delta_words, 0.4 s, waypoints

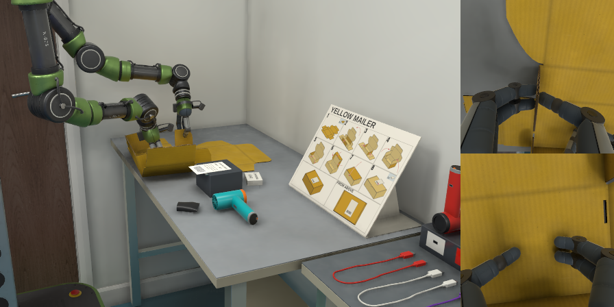R -248 623 1792, 26 96 5, 30 -4 -95, 47, tips 0 -32 129, 12 32 131, -12 31 131. L -175 578 1969, 0 100 0, 32 0 -95, 0, tips 0 8 130, 12 -9 131, -12 -8 131. Base. Camera 1429, 0 31 95, 100 0 0

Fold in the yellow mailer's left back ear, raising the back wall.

R left 1 down 11 near 1 tipnear 2 open 13t500486505i500500500m500500501 L left 14 up 7 near 6 tipaway 1 tipright 2 open 1t500492494i500506496m500506496 B500500500
